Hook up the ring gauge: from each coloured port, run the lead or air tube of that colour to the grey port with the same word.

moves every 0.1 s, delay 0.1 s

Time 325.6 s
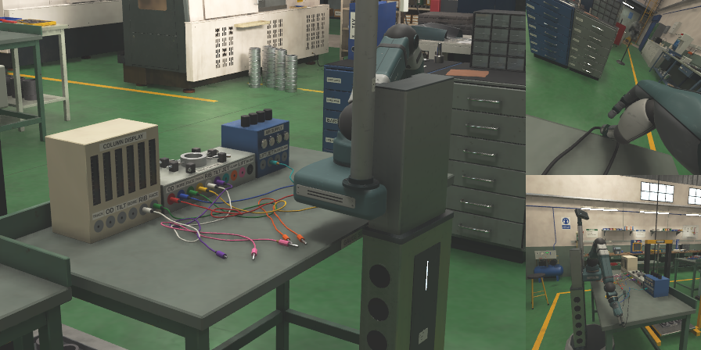C517 R637692926486594531576490564007t515531624i515563625m507544574e599577842

hold
hold
Rt500494501
R499499499
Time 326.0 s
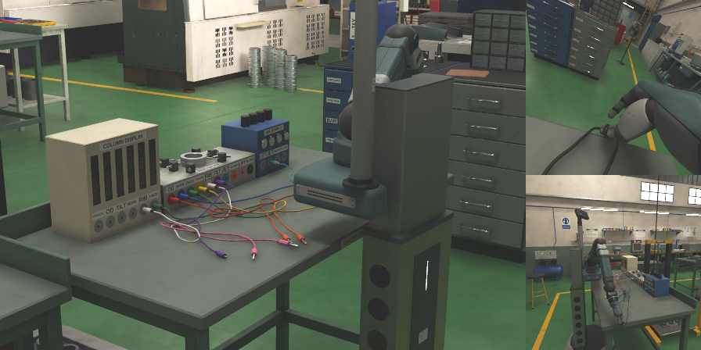C517 R637692926486594531576490564008t515531625i515563625m507544574e599577842

R499492499499500500500
R499488500496499501500t499494501
R500490501489497503500
R500495503483495504500t500501500
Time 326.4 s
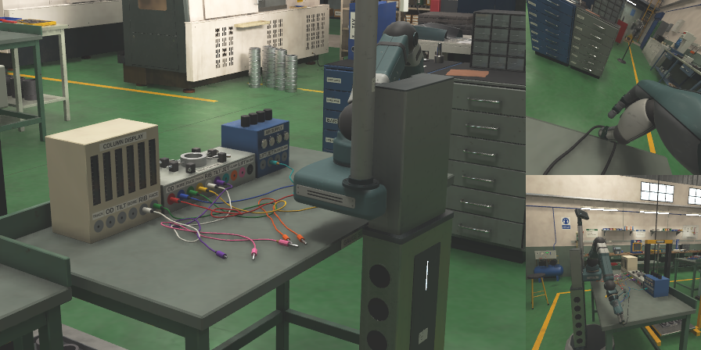C517 R636689926484595527575494566013t515526625i515563625m507544574e598575841

R501498504479493505500t500504499
R501498503477492506500t500505499
R500498503477491507500
R499499503478491508500
